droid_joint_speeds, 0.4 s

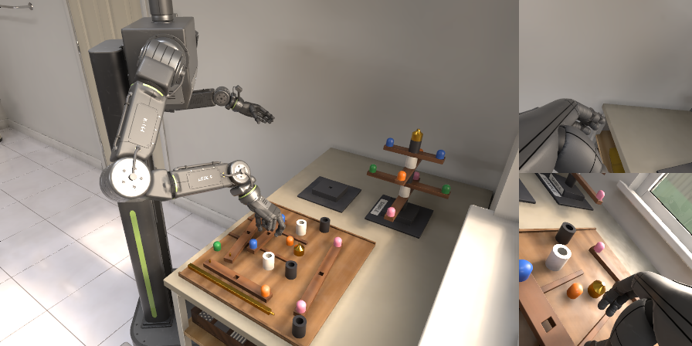R joints -26 48 -16 123 -3 -62 68, 335 -310 79, -1 0 -100, 92 -38 -1, 38, tips 13 14 105, 20 64 105, 5 64 106, -8 34 52, -18 33 47. L joints -40 14 13 134 21 -36 76, 369 259 201, 61 -61 -51, -63 -76 15, 81, tips 13 10 103, 18 -89 104, 3 -90 105, -11 -90 102, -24 -88 86. Torso joints 877. Base. Camera 257 -1151 742, 5 87 -49, 100 -6 -1

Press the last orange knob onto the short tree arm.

[0.49, -0.23, -0.22, -0.41, 0.08, 0.05, -0.25, 0.53, 0.000, 0.000, 0.000, 0.000, 0.000, 0.000, 0.000, 0.000, 0.000, 0.000, 0.000, 0.006, -0.001, -0.002, 0.002, 0.00, 0.00, 0.00, 0.00, 0.00, 0.00, 0.00, 0.00, 0.000, 0.000, 0.000, 0.000, 0.000, 0.000, 0.000, 0.000, 0.000, 0.000, 0.000, 0.000, 0.000, 0.000, 0.000, 0.000, 0.000, 0.000, 0.000]
